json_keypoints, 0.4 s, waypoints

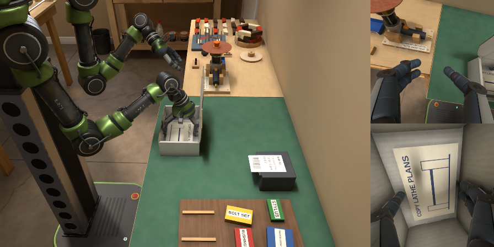R 454 2 29, -16 0 -99, -99 0 16, 110, tips 0 -65 146, 12 62 147, -12 62 148. L 428 305 173, 65 3 -76, 9 -100 3, 45, tips 0 32 146, 12 -30 147, -12 -30 147. Base. Camera 547 -896 813, -6 77 -64, 100 6 -3
{"right": {"points": [472.3, 1.4, 147.6, 517.6, 1.7, 18.9, 389.5, 1.7, 39.1], "thumb": [0.0, -64.9, 145.8], "index": [11.5, 61.8, 147.4], "middle": [-11.5, 62.0, 147.6]}, "left": {"points": [349.3, 301.4, 263.4, 430.5, 272.9, 173.6, 424.8, 337.6, 171.5], "thumb": [0.0, 31.7, 145.8], "index": [11.5, -30.4, 146.5], "middle": [-11.5, -30.4, 146.5]}, "base": [0.0, 0.0, 0.000]}

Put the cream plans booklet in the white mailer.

{"right": {"points": [470.3, 1.2, 159.6, 513.9, 1.6, 31.2, 389.3, 1.6, 50.9], "thumb": [0.0, -61.5, 144.9], "index": [11.5, 61.4, 146.5], "middle": [-11.5, 62.1, 146.4]}, "left": {"points": [350.1, 302.0, 263.5, 431.0, 273.4, 173.5, 425.5, 338.0, 171.4], "thumb": [0.0, 32.0, 145.8], "index": [11.5, -29.7, 146.4], "middle": [-11.5, -29.7, 146.4]}, "base": [-0.5, -0.2, 0.000]}
